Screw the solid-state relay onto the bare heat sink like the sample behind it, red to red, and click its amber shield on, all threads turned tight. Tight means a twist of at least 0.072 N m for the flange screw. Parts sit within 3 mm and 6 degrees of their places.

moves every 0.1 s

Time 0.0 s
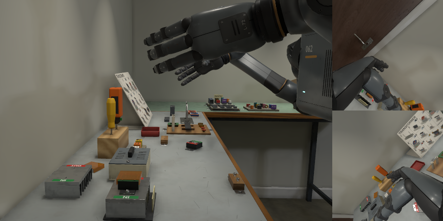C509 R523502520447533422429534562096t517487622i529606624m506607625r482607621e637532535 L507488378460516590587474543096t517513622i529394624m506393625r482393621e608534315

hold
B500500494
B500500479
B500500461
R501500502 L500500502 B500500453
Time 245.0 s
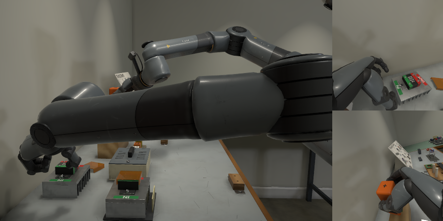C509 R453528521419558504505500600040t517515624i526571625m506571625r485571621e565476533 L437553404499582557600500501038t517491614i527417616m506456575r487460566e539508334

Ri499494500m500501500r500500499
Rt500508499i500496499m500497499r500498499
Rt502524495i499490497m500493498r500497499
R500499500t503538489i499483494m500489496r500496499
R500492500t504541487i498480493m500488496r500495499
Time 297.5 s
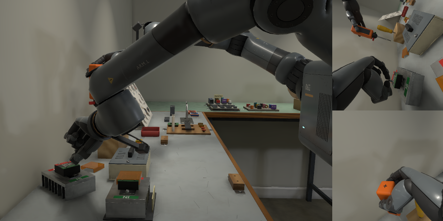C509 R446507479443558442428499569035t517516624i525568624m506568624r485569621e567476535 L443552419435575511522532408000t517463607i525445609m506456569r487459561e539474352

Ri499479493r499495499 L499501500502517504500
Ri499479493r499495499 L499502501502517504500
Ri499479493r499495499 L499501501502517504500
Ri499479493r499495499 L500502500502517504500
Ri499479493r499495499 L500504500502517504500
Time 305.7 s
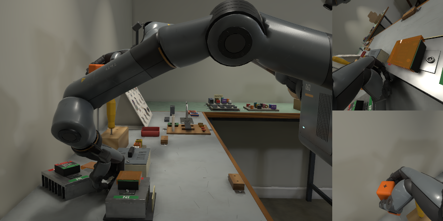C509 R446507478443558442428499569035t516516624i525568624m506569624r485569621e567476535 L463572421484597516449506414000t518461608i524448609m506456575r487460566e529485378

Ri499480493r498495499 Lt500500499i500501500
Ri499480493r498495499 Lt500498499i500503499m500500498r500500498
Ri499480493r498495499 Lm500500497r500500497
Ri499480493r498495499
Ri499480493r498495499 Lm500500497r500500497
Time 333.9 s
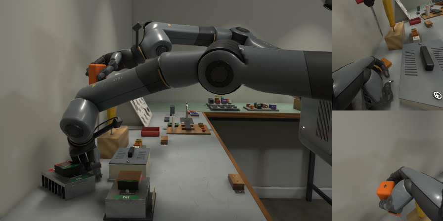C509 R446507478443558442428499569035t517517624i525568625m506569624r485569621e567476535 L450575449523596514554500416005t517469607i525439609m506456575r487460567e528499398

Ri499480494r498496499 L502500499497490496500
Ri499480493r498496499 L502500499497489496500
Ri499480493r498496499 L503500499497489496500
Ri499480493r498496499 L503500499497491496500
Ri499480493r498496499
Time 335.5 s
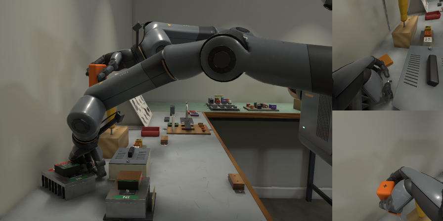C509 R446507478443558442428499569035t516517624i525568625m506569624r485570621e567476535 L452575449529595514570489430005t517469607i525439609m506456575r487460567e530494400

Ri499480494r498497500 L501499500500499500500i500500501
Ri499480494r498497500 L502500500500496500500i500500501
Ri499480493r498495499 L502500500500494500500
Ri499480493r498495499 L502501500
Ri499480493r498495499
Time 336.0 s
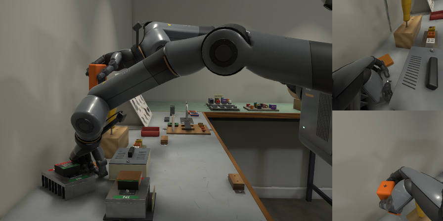C509 R446507478443558442428499569035t516517624i525568625m506569624r485570621e567476535 L452575449528595516574489434005t517469607i525439609m506456575r487460567e530491400

Ri499480493r498496499
Ri499480494r498496499
Ri499480494r498496499
Ri499480494r498496499
Ri499480493r498496499
Ri499480493r498496499
Ri499480493r498496499
Ri499480493r498496499
Ri499480493r498496499
Ri499480494r498496499 L501502499i500499500
Ri499480494r498496499
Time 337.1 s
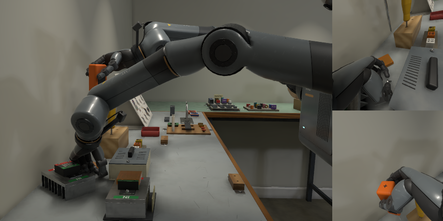C509 R446507478443558442428499569035t516517624i525568625m506569624r485570621e567476535 L452575449528595516574489434005t517469607i525439609m506456575r487460567e530491400

Ri499480494r498496499
Rt505540487i499480493r498496499
Ri499480493r498496499
Ri499480493r498496499
Ri499480493r498496499
Ri499480493r498496499 Li500500501
Ri499480494r498496499
Ri499480494r498496499
Ri499480494r498496499 L501501500
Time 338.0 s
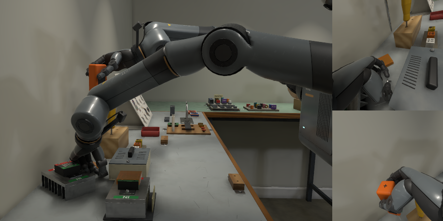C509 R446507478443558442428499569035t517517624i525569625m506569624r485570621e567476535 L452575449528595516574489434005t517469607i525439609m506456575r487460567e530491400

Ri499480493r498496499
Ri499480493r498496499
Ri499480493r498496499
Ri499480493r498496499
Ri499480494r498496499 Lt500496500i499504500
Ri499480494r498496499 Lt500495500i499505500
Ri499480494r498496499
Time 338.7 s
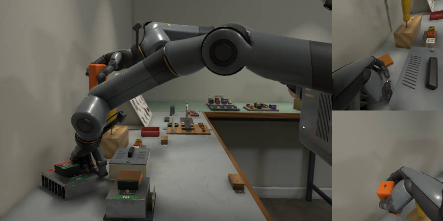C509 R446507478443558442428499569035t517517624i525569625m506569624r485570621e567476535 L452575449528595516574489434001t517466607i525442609m506456575r487460567e531490400

Ri499480493r498496499 L500500499t500497500i499505500
Ri499480493r498496499 L500500499t500498500i499505500
Ri499480493r498496499 Lt500502500i500500499
Ri499480493r498496499 Lt501500499i500500499m500500498r500499498
Ri499480493r498496499 Lm500500497r500500497
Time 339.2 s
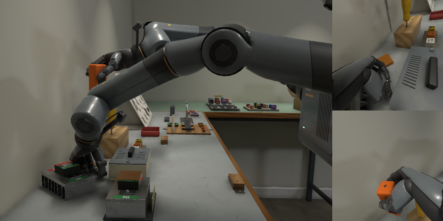C509 R446507478443558442428499569035t517517624i525568625m506569624r485569621e567476535 L452575449528595516574489434000t517465607i525445609m506456575r487460567e530491400

Ri499480494r498496499 Lt501497500i500502500m500500497r500500497
Ri499480494r498496499 Lt500498500m500500497r500500497
Ri499480494r498496499 Lm500500497
Ri499480493r498496499 Lr500499498
Ri499480493r498496499 Lt500498499i500502499
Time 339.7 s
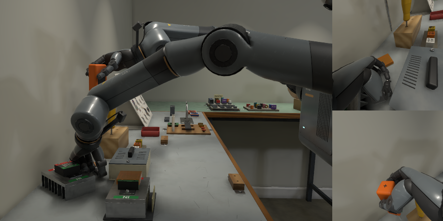C509 R446507478443558442428499569035t517517624i525569625m506569624r485570621e567476535 L452575449528595516574489434000t517464607i525445609m506456570r487460563e530491400

Ri499480493r498496499 Lm500500499
Ri499480493r498496499 L501498500
Ri499480494r498496499 L501496500
Ri499480494r498496499 L500493500
Ri499480494r498496499 L500492500
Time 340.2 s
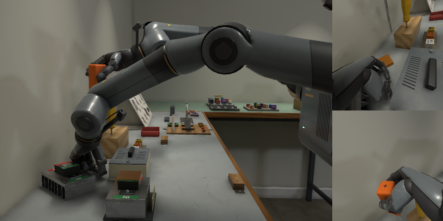C509 R446507478443558442428499569035t517517624i525569625m506569624r485570621e567476535 L452573449528595516574489434000t517464607i525445609m506456569r487459562e531490400

Ri499480493r498496499
Ri499480493r498496499
Ri499480493r498496499
Ri499480493r498497499
Ri499480494r498497499 L500496500500501501500
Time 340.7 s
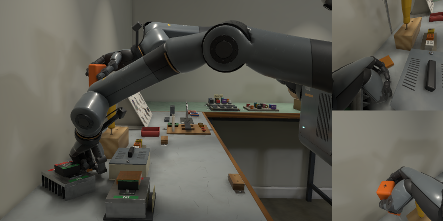C509 R446507478443558442428499569035t517517624i525568625m506569624r485570621e567476535 L452572449528595516574489434000t517464607i525445609m506456569r487459562e531489400

Ri499480494r498497500 L500486500501504504500
Ri499480493r497497500 L499477499501507508500
Ri499480493r497497500 L499475492502510511500
Ri499480493r498496499 L500477485502512512500
Ri499480494r498495499 L500479480502512513500
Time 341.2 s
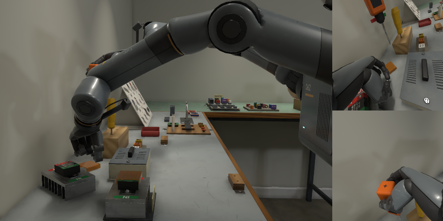C509 R446507478443558442428499569035t516517624i525568625m506569624r485570621e567476535 L451561444513598515563503422000t517464607i525445609m506456569r487459562e532480394

Ri499480494r498496499 L499481479503512513500
Ri499480493r498496499 L499484478503512513500
Ri499480493r498496499 L499487479502512513500
Ri499480493r498496499 L499491483502512512500
Ri499480494r498496499 L498495485502512512500
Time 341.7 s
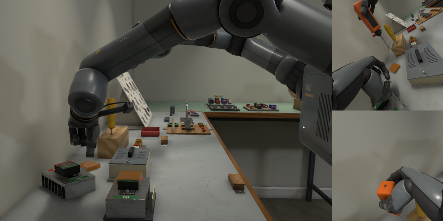C509 R446507478443558442428499569035t517517624i525568625m506569624r485570621e567476535 L449554434493598518541520411000t517464607i525445609m506456569r487459562e534473378

Ri499480494r498496499 L498498485502512513500
Ri499480494r498496499 L498498485502512513500
Ri499480493r498496499 L498498486502512512500e499506481
Ri499480493r498496499 L498498486502512512500e499506485
Ri499480493r498496499 L498499488503512513500e499507486
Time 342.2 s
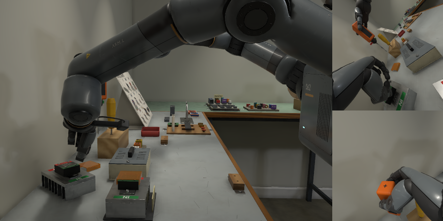C509 R446507478443558442428499569035t517517624i525568625m506569624r485569621e567476535 L448554427476594524517528406000t517464607i525445609m506456569r487459562e533476367

Ri499480493r498496499 L499502490503513513500
Ri499480494r498496499 L499504491502513513500
Ri499480494r498496499 L498505492502512513500
Ri499480494r498496499 L498505493503511513500e497513492
Ri499480493r498496499 L498506494503512512500e497513496
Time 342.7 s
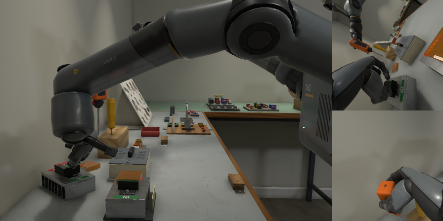C509 R446507478443558442428499569035t517517624i525569625m506569624r485570621e567476535 L446555422460585535487533406000t517464607i525445609m506456569r487459562e532482360

Ri499480493r498496499 L499506495502512512500e496514496
Ri499480493r498496499 L499507495502512513500
Rt506540487i499480493r498496499 L499508497502512513500
Ri499480494r498496499 L500507500502510511500
Ri499480494r498496499 L501504501501506506500
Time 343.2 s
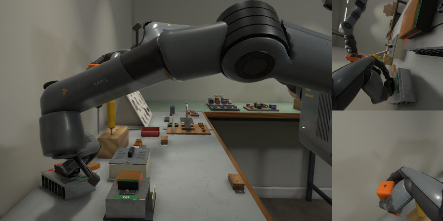C509 R446507478443558442428499569035t517517624i525569625m506569624r485569621e567476535 L445559421451572548459529414000t517464607i525445609m506456569r487459562e530491358

Rt505540487i499480493r498497500
Ri499479493r498497500 L501500500500500500500
Ri499479493r498497500
Ri499480493r498496499
Rt504540487i499480493r498496499
Ri499480493r498496499 L500500500
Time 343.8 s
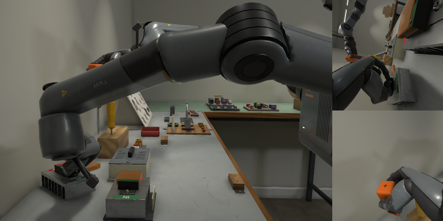C509 R446507478443558442428499569035t517517624i525569625m506569624r485569621e567476535 L445560421451572549458529414000t517464607i525445609m506456569r487459562e530491358

Ri499480494r498496499 L499502500
Ri499480494r498496499 L498504501
Ri499480494r498496499 L498503501
Ri499479493r498496499 L498503500
Ri499479493r498496499
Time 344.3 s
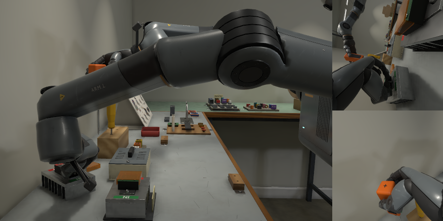C509 R446507478443558442428499569036t517517624i525569625m506569624r485569621e567476535 L444562421451572549458529414000t517464607i525445609m506456569r487459562e529493359

Ri499479493r498496499 L501501500
Ri499480493r498496499
Ri499480493r498496499
Ri499480493r498496499
Ri499480494r498496499
Ri499480494r498496499
Ri499480494r498496499 L500499500
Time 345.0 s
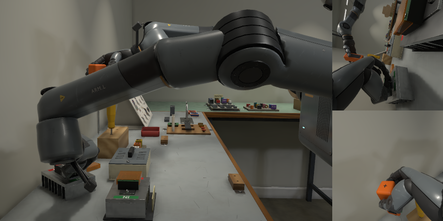C509 R446507478443558442428499569036t517517624i525569625m506569624r485569621e567476535 L444562421451572549458529414000t517464607i525445609m506456569r487459562e529493359

Ri499480493r498496499 L499500500
Ri499479493r498496499 L500501500
Ri499479493r498496499
Ri499480493r498496499
Ri499480493r498496499
Ri499480493r498496499
Ri499480494r498496499
Ri499480494r498496499 L500500500
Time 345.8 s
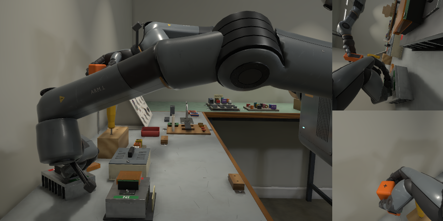C509 R446507478443558442428499569035t517517624i525569625m506569624r485569621e567476535 L444562421451572549458529414000t517464607i525445609m506456569r487459562e529494359

Ri499480494r498496499 L500501500
Ri499480493r498496499 L501501500
Ri499479493r498496499
Ri499479493r498496499
Ri499480493r498496499
Ri499480493r498496499
Ri499480493r498496499
Ri499480494r498496499
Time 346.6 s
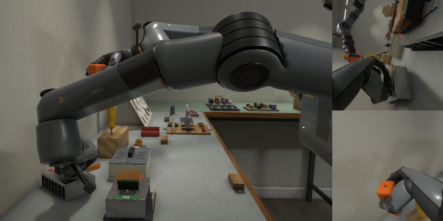C509 R446507478443558442428499569035t517517624i525569624m506569624r485569621e567476535 L444563421451572549458529414000t517464607i525445609m506456569r487459562e529494359

Ri499480494r498496499 L502499499
Rt504540487i499480494r498496499
Ri499480493r498496499
Ri499480493r498496499 L502500499
Ri499480493r498496499
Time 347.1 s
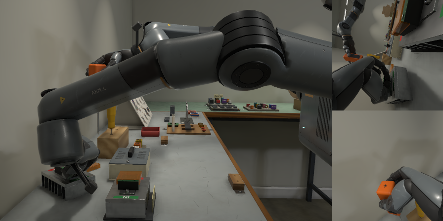C509 R446507478443558442428499569035t517517624i525568624m506569624r485569621e567476535 L444563421451572549458529414000t517464607i525445609m506456569r487459562e529494359

Ri499480494r498496499 L501499499
Ri499480494r498496499 L501499499
Ri499480494r498496499
Ri499480493r498496499
Ri499480493r498496499
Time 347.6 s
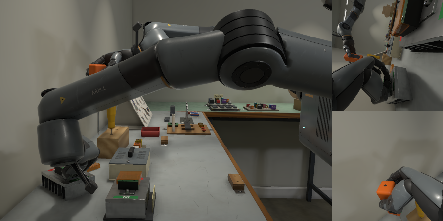C509 R446507478443558442428499569035t517517624i525569625m506569624r485569621e567476535 L444562421451572549458529414000t517464607i525445609m506456569r487459562e529493358

Ri499480493r498496499
Ri499480494r498496499 L501500500499500499500
Ri499480494r498496499 L501500500497500497500
Ri499480494r498496499 L500499500494500494500e498494515
Ri499480493r498496499 L500499500493500492500
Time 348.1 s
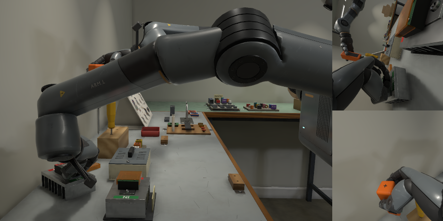C509 R446507478443558442428499569035t517517624i525569625m506569624r485569621e567476535 L444563420456578544460527412000t517464607i525445609m506456569r487459562e528492362

Ri499480493r498496499 L500499501493500492500
Ri499480493r498496499 L499500501494500492500
Ri499480494r498496499 L498499501496500492500
Ri499480494r498496499 L499499501496500491500
Ri499480494r498496499 L499500501497500492500
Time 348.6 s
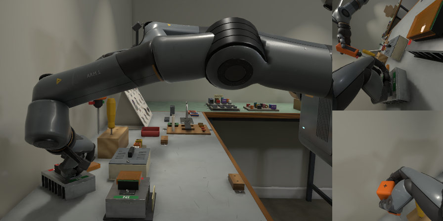C509 R446507478443558442428499569035t517517624i525569625m506569624r485569621e567476535 L444563421469588537464525410000t517464607i525445609m506456569r487459562e527494370

Ri499480493r498496499 L500500501498500496500
Ri499480493r498496499
Ri499480493r498496499 L500499500500500500500
Ri499480494r498496499
Ri499480494r498496499
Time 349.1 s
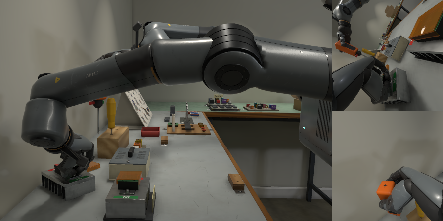C509 R446507478443558442428499569035t517517624i525569625m506569624r485569621e567476535 L444563421471589536464525410000t517464607i525445609m506456569r487459562e526496373

Ri499480494r498496499
Ri499480493r498496499
Ri499480493r498496499
Ri499480493r498496499 L500500500
Ri499480494r498496499
Ri499480494r498496499 L501501500
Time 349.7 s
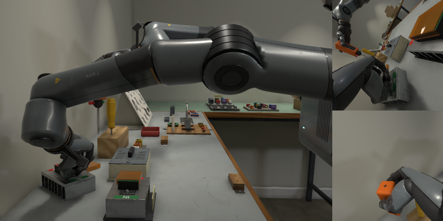C509 R446507478443558442428499569035t517517624i525568625m506569624r485569621e567476535 L444563421471589536464525410000t517464607i525445609m506456569r487459562e526496373

Ri499480494r498496499
Ri499480493r498496499
Ri499480493r498496499
Ri499480493r498496499
Ri499480493r498496499
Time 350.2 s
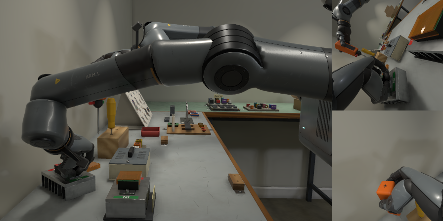C509 R446507478443558442428499569035t517517624i525568625m506569624r485569621e567476535 L444563421471589536464525410000t517464607i525445609m506456569r487459562e526496373

Ri499480494r498496499 L500500500
Ri499480494r498497499
Ri499480494r498497499
Ri499480493r498497500
Ri499480493r498497500
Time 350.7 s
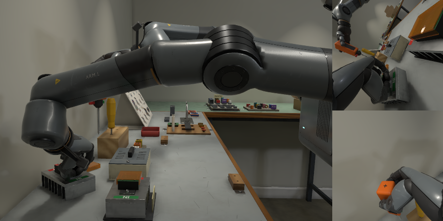C509 R446507478443558442428499569035t516517624i525569625m506569624r485570621e567476535 L444563421471589536464525410000t517464607i525445609m506456569r487459562e526497373

Ri499480493r498497500 Lt501499500i500503498r500500499
Ri499480494r498495499
Ri499480494r498495499 Li500502499
Ri499480494r498495499 Lt500499500i500501500r500500501
Ri499480493r498496499 Lt500501500i500499500r500500501
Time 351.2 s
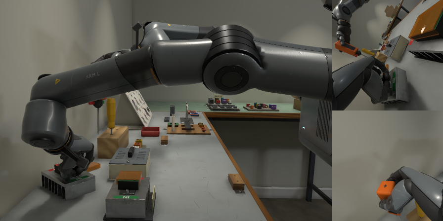C509 R446507478443558442428499569035t516517624i525569625m506569624r485570621e567476535 L444563421471589536464525410000t517464607i525445609m506456569r487459562e526497373

Ri499480493r498496499 Lt500502500i500498500
Ri499480493r498496499 Lt500503500i500497500
Ri499480494r498496499 Lt500504500i500497500
Ri499480494r498496499 Lt500504500i500497500
Ri499480494r498496499 Lt500504501
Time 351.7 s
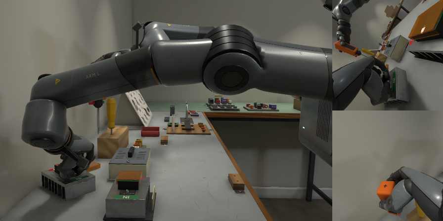C509 R446507478443558442428499569035t516517624i525569625m506569624r485570621e567476535 L444563421471589536464525410003t517468606i525441609m506456569r487459562e526497373

Ri499480493r498496499 Lt500504501
Ri499480493r498496499
Ri499480493r498496499 Lt500503501
Ri499480494r498496499
Ri499480494r498496499
Ri499480494r498496499
Rt505540487i499480493r498496499 L500500499
Ri499480493r498496499 Lt501502501
Ri499480493r498496499
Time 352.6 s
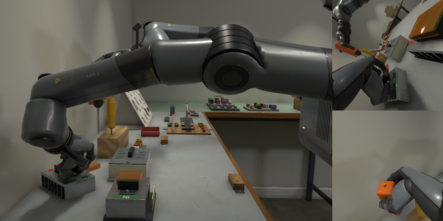C509 R446507478443558442428499569035t516517624i525568625m506569624r485570621e567476535 L444563421471589536464525410005t517470606i525441609m506456569r487459562e526496373

Ri499480493r498496499 L501500500
Ri499480494r498496499
Ri499480494r498496499
Ri499480494r498496499 Lt501501501
Ri499480493r498496499
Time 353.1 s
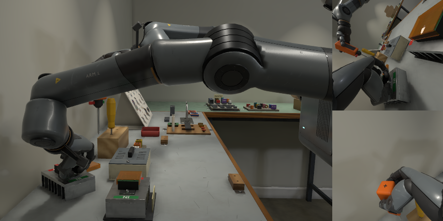C509 R446507478443558442428499569035t516517624i525569625m506569624r485570621e567476535 L444563421471589536464525410005t517470607i525441609m506456569r487459562e526496373

Ri499480493r498496499
Ri499480493r498496499 L500500500t501500501
Ri499480493r498496499 L500498500
Ri499480494r498496499 L501497500t500500501
Ri499480494r498496499 L501496500
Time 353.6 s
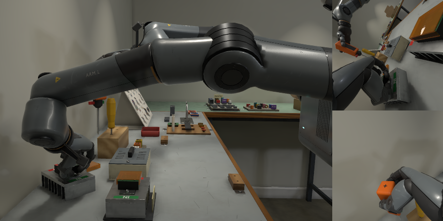C509 R446507478443558442428499569035t516517624i525569625m506569624r485570621e567476535 L444563421471589536464525410005t517470608i525441609m506456569r487459562e526496372

Ri499480494r498496499 L500494499t500498500i500498500m500500503r500501502
Ri499480493r498496499 L501491499m500500504r500501503
Ri499480493r498496499 L503488498t500499500m500500505r500501504
Ri499480493r498496499 L504486496
Ri499480493r498496499 L504486496
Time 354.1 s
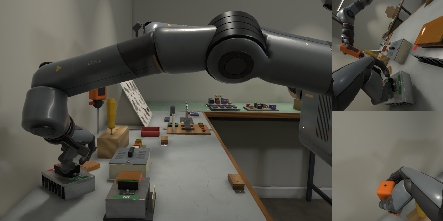C509 R446507478443558442428499569035t516517624i525568625m506569624r485570621e567476535 L445557420471589536464525410004t517468608i525439609m506456574r487460566e527492371

Ri499480494r498496499 L503492498m500500501
Ri499480494r498496499
Ri499480494r498496499
Ri499480493r498496499
Ri499480493r498496499
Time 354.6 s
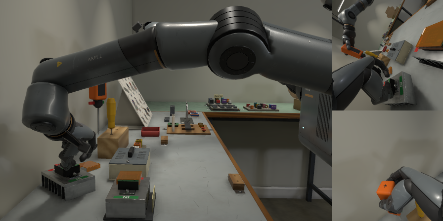C509 R446507478443558442428499569035t516517624i525569625m506569624r485570621e567476535 L445556420471589536464525410004t517468608i525439609m506456575r487460566e528490370

Ri499480493r498496499
Ri499480493r498496499
Ri499480494r498496499
Ri499480494r498496499 L502498500499496497500
Ri499480494r498496499 L504496501498490493500
Ri499480493r498496499 L505494502497485489500e506481501
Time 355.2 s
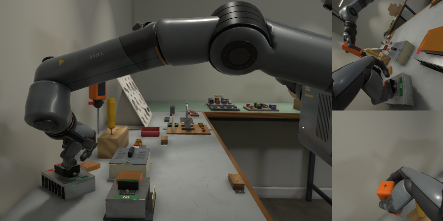C509 R446507478443558442428499569035t516517624i525569625m506569624r485570621e567476535 L446555420474591533472525407004t517468608i525439609m506456575r487460566e528487369

Ri499480493r498496499 L506493502497482487500e507478504
Ri499480493r498496499 L506494502497480486500
Ri499480493r498497500 L506494501498479486500
Ri499480494r498497500 L506494501500479486500
Rt506540487i499480494r498496499 L506494501501480486500
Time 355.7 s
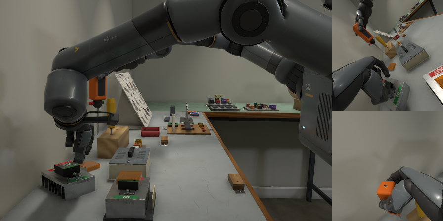C509 R446507478443558442428499569035t516517624i525568625m506569624r485570621e567476535 L450552421488597523515524404004t517468608i525439609m506456575r487460566e533476371

Ri499480494r498495499 L506495501502480485500
Ri499480493r498495499 L505495501503480486500
Ri499479493r498496499 L505496501505479487500
Rt504540487i499479493r498496499 L505496500506479487500
Ri499480493r498496499 L505496500506479488500
